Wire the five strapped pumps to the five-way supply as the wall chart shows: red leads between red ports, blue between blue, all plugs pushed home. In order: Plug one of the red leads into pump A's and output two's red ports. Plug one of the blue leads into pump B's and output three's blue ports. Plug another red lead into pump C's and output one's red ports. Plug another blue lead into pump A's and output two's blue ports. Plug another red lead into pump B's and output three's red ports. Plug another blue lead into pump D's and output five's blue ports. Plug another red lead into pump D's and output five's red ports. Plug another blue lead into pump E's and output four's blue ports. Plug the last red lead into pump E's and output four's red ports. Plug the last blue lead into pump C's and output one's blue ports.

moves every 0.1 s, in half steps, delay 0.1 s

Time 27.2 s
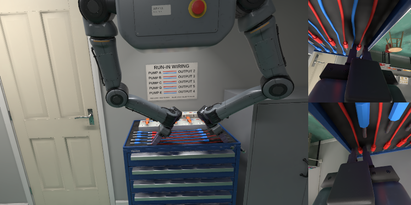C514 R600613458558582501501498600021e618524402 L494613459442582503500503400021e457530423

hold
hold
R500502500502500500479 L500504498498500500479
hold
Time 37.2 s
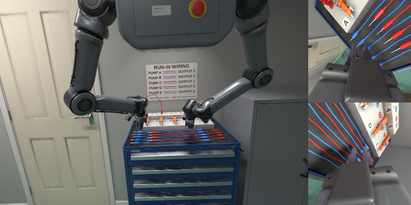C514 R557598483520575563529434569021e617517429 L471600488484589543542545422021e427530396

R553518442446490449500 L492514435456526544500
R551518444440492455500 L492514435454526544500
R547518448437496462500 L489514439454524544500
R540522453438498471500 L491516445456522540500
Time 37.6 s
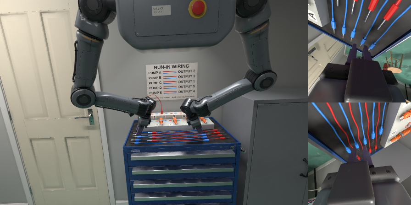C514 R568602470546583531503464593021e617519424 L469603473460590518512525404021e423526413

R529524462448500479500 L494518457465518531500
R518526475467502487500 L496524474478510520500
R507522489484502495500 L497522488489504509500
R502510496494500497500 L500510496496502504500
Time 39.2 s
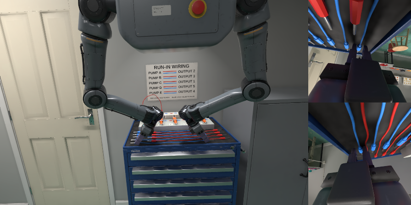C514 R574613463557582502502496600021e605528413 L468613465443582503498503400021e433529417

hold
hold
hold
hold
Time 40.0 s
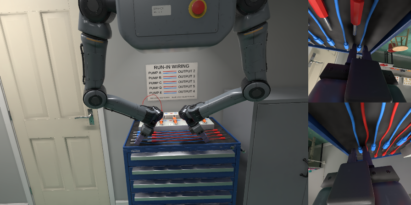C514 R574613463557582502502496600021e605528413 L468613465443582503498503400021e433529417

hold
R498504498498500500479 L498500500500500500479
hold
hold
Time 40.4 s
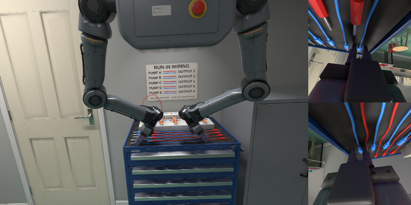C514 R574613463558582502503496600021e605528413 L468613465443582503498503400021e433529417

hold
hold
hold
R501502494 L500498498
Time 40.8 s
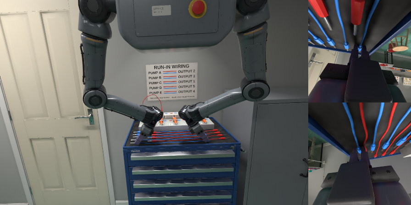C514 R574613463558582502503496600013e605528413 L468613465443582503498503400013e433529417

R500486498504500504500 L500480500506498501500
R500468504509500507500 L500460504514498499500
R500462518525504514500 L501452516533494495500
R501466532540508522500 L500452524549486490500
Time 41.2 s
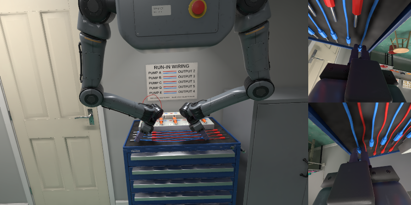C514 R573608464554584507503490599013e609527413 L468607466444582510500512401013e430527419

R503470538548510528500 L500456528560482483500
R500474546549512532500e546478484 L501462534566480476500
R498476548545516536500 L501468538565476467500
R498476550541516538500 L503470540560476459500
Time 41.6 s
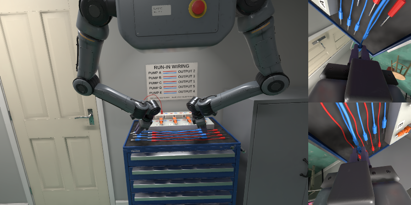C514 R574602473536587533518458589013e620521411 L468598473453578541519555418013e419517434

R498478552537516539500 L510474545556476453500
R495478556533516541500 L514476551554474451500
R493476558526516542500 L523476556553474446500e551474561
R489474559522516544500 L537478559549474444500
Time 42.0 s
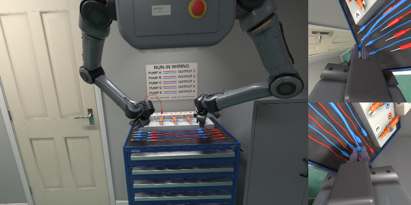C514 R573596485515584553544446572013e622522396 L471592483470568566556569454013e420505450

R483476559518516546500e484508473 L553480561543474445500
R477474562516514548500 L571480566539474445500
R470472566514514549500 L590482570531474446500
R462474565510514551500 L606484571524474450500e556542475
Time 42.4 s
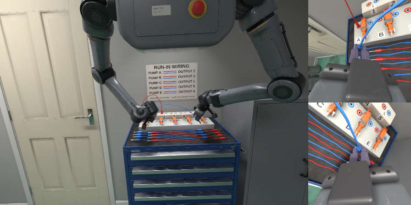C514 R568590499494577564569457558013e619524390 L484587498481555582588547489013e433507455

R456472568508512551500 L612484574518474453500e564538475
R456470572508510549500 L614486576510476455500e569536472
R453472576508508547500 L600490575501476460500e563530471
R455476580506508543500 L578496571495480467500
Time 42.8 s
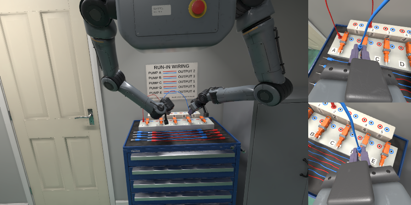C514 R559584515472566570586484549013e610528394 L509584515483551584598513512013e447515449

R452486592505506531500 L545510562494488479500
R449498600503502516500 L518524552495494490500
R447506598 L500532542496498496500
R454510590500500500500 L495532534
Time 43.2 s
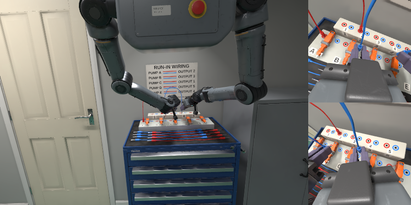C514 R547582536462557573589500546013e599530410 L517587528482556581598500522013e459519445

R461510575 L494528526
R469508558 L494522520
R485504533 L497514510
hold
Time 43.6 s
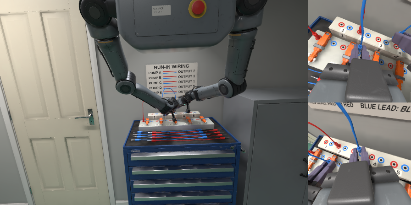C514 R540584551462557573589500546013e588527428 L516592534482556581598500521013e464519444

hold
R500500498
hold
hold
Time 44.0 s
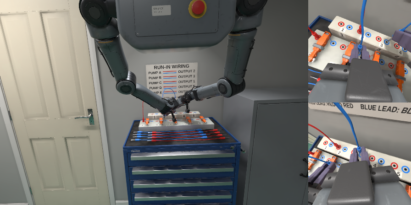C514 R540584552462557573589500546013e588526429 L516592534483557581598500521013e464519444

L500500502
hold
hold
hold
R500504500 L502506500
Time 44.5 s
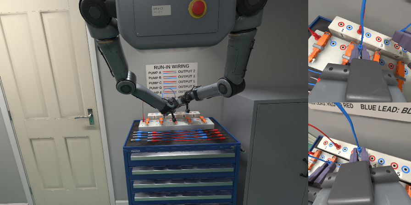C514 R540584551462557573589500546013e588526429 L516592534483557580598500521013e464519444

R500510498 L504512498500498498500
R500516498 L504516496
R500520498 L502518498
R500512500 L498512500
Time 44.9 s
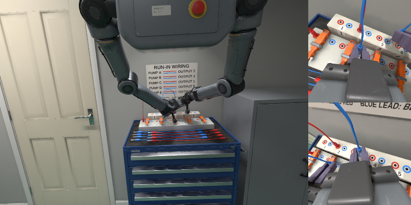C514 R540586551462557573589500546013e587526430 L517595534482557580598499522013e467519443

L500506498
hold
hold
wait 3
L502502498
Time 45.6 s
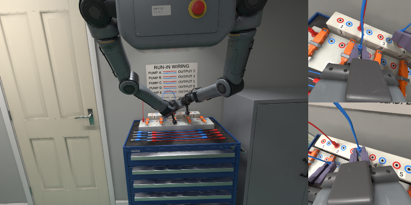C514 R539587551462557573589500546013e587526430 L517596534482557580598499522013e468519443

hold
L502500498
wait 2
R502514498498500500500 L502512498498502500500
R502526496 L502526496496502500500
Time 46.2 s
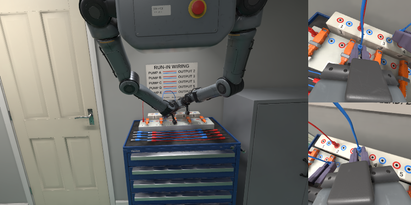C514 R539587551462557573589500546013e587526430 L517596534482557580598499522013e468519443

R502532496496500500500 L503532494
R502536496 L503536494496500498500
R503538492494502497500 L503536492494500497500
R505536490492502495500 L503530490494500497500
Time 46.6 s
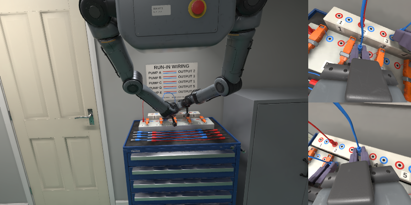C514 R539592552462557573589501546013e585525432 L517601534482557580598500522013e474519441

R505528490 L503526488
R505524490 L503524490
R503516492496500498500 L503514492494504497500
R503506494498500500500 L502506496498504500500
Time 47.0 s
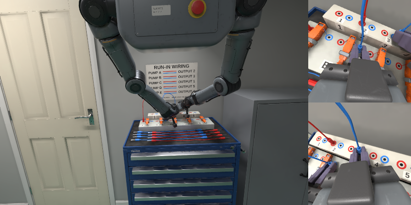C514 R539593552462557573589500546013e585525432 L517602534481557580597499523013e476519441

R502504496 L502504498
hold
hold
L502500498500500500500
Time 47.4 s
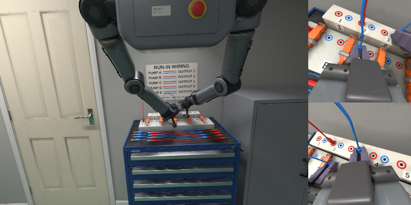C514 R539593552462557573589501546013e585525433 L517602534482557580598500522013e475519441

hold
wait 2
L500500498
hold
hold
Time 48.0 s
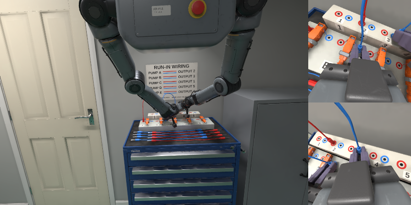C514 R539593552462557573589501546013e585525433 L517602534482557580598500522013e475519441

hold
R502504496500500500515 L500500498500500500514
R502504496500500500508 L500500498500500500509
hold
hold
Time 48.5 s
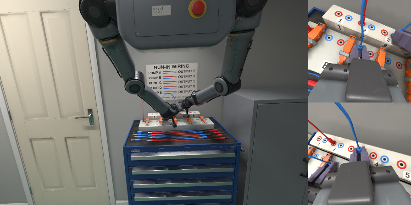C514 R539593552462556573589501546013e585525433 L517602534482557581598500522013e475519441

hold
hold
L496502500
hold
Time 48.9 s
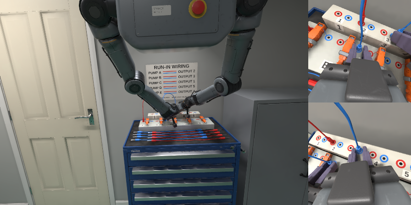C514 R540594551462557573589501546021e585525432 L517602534482556581598500522022e475519441

R503500494 L500500498
R515498469 L503492488498500498500
R529494442 L506484476
R539492421 L507476468
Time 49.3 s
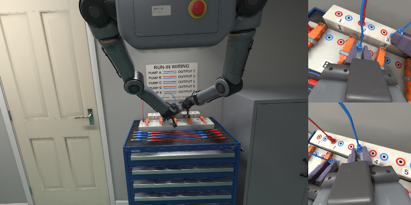C514 R541593549462557573589501546021e587527429 L517601533482557580598499522022e473520441

R543490415500500498500 L507472466502500502500
R546490412501500494500 L503472462503502506500
R546494410501498488500 L496476449505504512500
R539502419498496476500 L482488432506510529500
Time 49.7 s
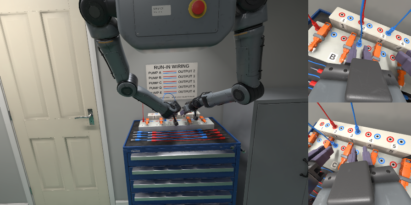C514 R551591530464558573589499546021e598531409 L518595525482556581598501521022e465522440

R536508431497494462500 L471500421508516543500e490500505
R533512441494492451500 L463506417505520553500e495496508
R535514443491490447500 L459510418497524558500
R537514445487488447500 L463512420489526559500
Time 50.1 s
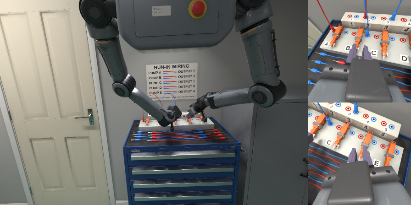C514 R559593513478568570583476550021e607530395 L513594508477547585595529510022e462522441

R541516445484486448500 L464512427481528557500e496484524
R543514447480484448500 L470512433471528556500e486470545
R543514447478484450500 L467510441465528555500e474464550
R545514450474484452500 L469510445459528553500e455476532
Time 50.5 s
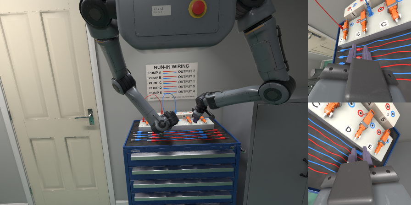C514 R568596500501580559562453563021e615526395 L505597490475550583574565483022e460518446

R547516448472482451500 L472512447452526550500
R549514448470482455500 L476512454448524548500
R551514448466482457500 L480512458444524545500
R550514450463482461500 L483512464438522541500
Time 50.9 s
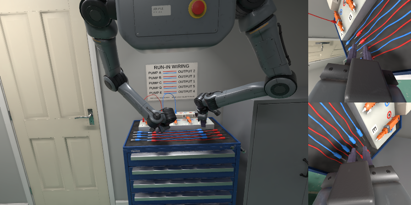C514 R579599488524587544534450580021e622522401 L499600479469566568538574445022e447516449

R550514450461482463500 L484512471437520537500
R552514450459482466500 L486512477435516535500
R552512452458484470500 L489512483433514530500
R548516454460486474500 L495514490438512525500
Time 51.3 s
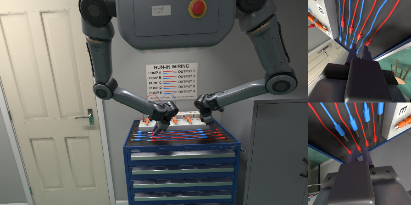C514 R590602477544587523510470595021e624520405 L495602472455581537508545411022e441524434

R541518461464488481500 L497516492446508519500
R528522474475492488500 L499520494463504513500
R513524487487496493500 L500522496479502506500
R505514494 L500514500
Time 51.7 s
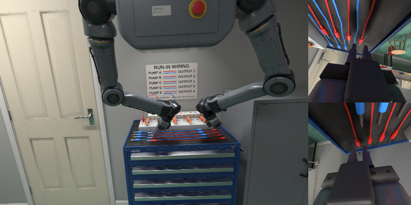C514 R599606468556583505498495600021e622522403 L494606469444582506498506400022e452529426

R502504500
hold
hold
hold
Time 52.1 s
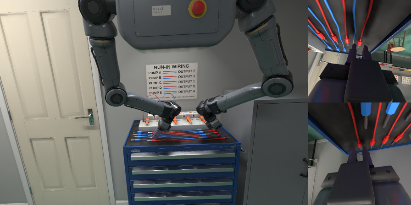C514 R600608468557582504497497600021e621522404 L494608469443582504498503400022e454529425

hold
L500500502
R498498502
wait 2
R500504500 L500502500
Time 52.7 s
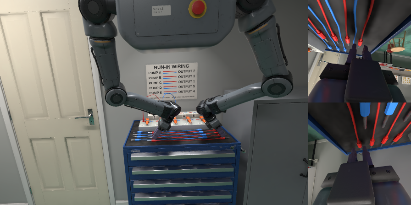C514 R600608468557582504497497600021e621522404 L494608470443582504498503400022e454529426

R502516500500502500500 L498512498500498500500
R502526498 L498524496
R500524498 L499524494
R500516500 L501516494
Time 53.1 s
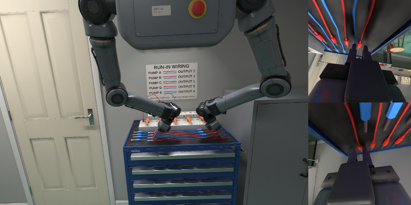C514 R600611468557582503498497600021e619523405 L494611469443582503498503400022e455530425

L500508498
hold
L500500500
hold
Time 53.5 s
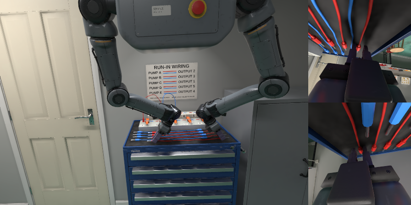C514 R600613468557582503498497600021e619523405 L494613468443582503498503400022e456530424

R500500500500500500479 L500500500500500500479
hold
hold
hold
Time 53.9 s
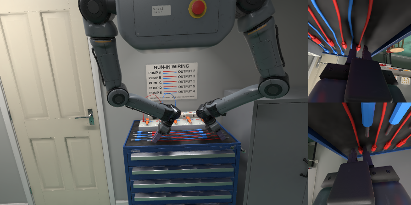C514 R600613468557582503498497600016e619523405 L494613468443582503498503400022e456530424

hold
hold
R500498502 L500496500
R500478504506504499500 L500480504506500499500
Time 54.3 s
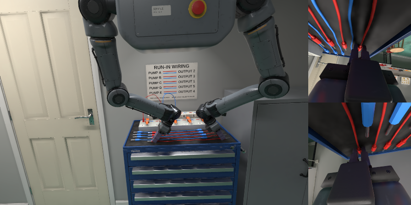C514 R600613468557582503498497600013e619523405 L494613468443582503498503400013e456530424

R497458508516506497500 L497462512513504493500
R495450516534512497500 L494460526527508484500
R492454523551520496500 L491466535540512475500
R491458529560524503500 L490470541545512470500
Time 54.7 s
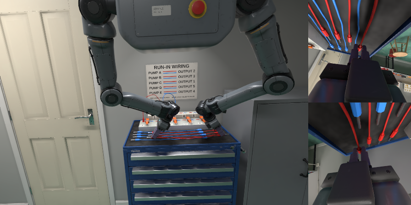C514 R599605470559580512503483598013e625519408 L494607471449585515496515401013e447529426

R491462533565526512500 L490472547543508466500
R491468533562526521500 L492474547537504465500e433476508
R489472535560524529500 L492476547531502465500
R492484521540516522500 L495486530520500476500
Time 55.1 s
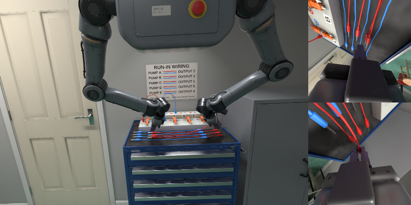C514 R597597477557573538525441577013e633507425 L491600482472585545498546411000e429523430

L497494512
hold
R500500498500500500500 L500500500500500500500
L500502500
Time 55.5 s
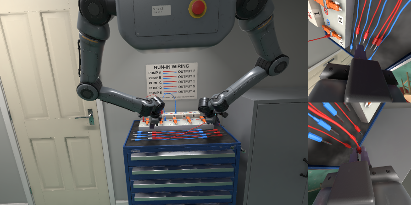C514 R596595480553570547536431563013e633503431 L491598486481583553504554416000e424522429

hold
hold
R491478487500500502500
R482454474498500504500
